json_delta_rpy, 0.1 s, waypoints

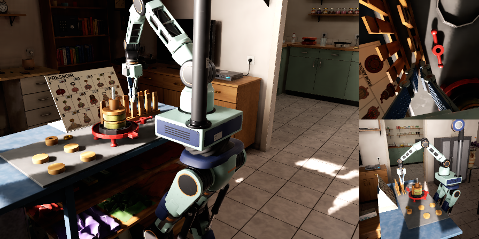R 548 -123 937, 1 0 -100, -100 0 -1, 7. Base. Camera -650 911 1363, 61 -72 -33, -76 -65 1

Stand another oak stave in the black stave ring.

{"arm": {"position": {"x": -0.4, "y": 3.5, "z": 28.0}, "rotation": {"roll": -0.1, "pitch": -0.1, "yaw": 0.5}, "grip": 0.00}, "base": {"forward": -0.1, "left": 0.2, "turn_left": 0.0}}
